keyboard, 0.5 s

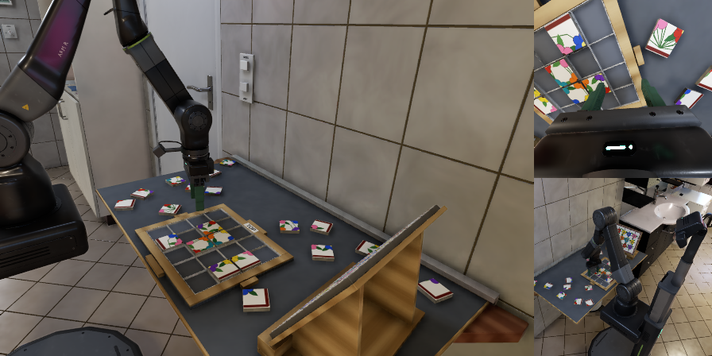R -171 419 802, 0 100 -1, -36 0 93, 65. Base. Camera 500, 2 40 92, 100 -4 0

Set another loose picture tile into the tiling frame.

> a29 f7 w122 e15
